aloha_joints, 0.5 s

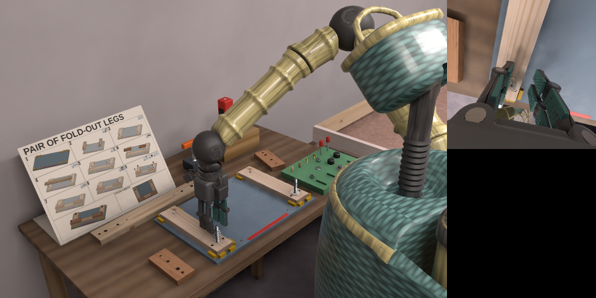R joints 127 10 59 114 118 57 74, 561 132 68, 1 1 -100, 21 -98 -1, 37. Torso joints 503. Camera -418 644 862, 77 -44 -46, -52 -85 -5
[2.210, 0.173, 1.028, 1.996, 2.058, 0.991, 1.292, 0.33, 0.503]

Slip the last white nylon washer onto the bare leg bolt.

[2.211, 0.175, 1.027, 1.998, 2.057, 0.992, 1.292, 0.33, 0.503]
